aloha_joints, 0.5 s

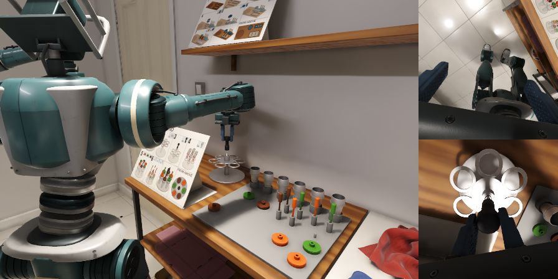R joints 98 55 -103 69 -83 87 -155, 537 -425 199, -1 0 -100, -22 -98 0, 30. L joints 124 49 -86 122 125 -102 78, 309 170 389, 0 0 -100, 0 -100 0, 110. Torso joints 466. Base. Camera -552 -432 511, 96 8 -28, 8 -100 -1
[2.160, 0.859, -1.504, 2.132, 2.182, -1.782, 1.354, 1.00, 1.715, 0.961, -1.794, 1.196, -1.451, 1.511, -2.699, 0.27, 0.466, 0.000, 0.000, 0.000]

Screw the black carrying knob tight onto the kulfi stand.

[2.160, 0.860, -1.504, 2.132, 2.182, -1.782, 1.354, 1.00, 1.687, 0.964, -1.796, 1.202, -1.458, 1.481, -2.694, 0.00, 0.466, 0.000, 0.000, 0.000]
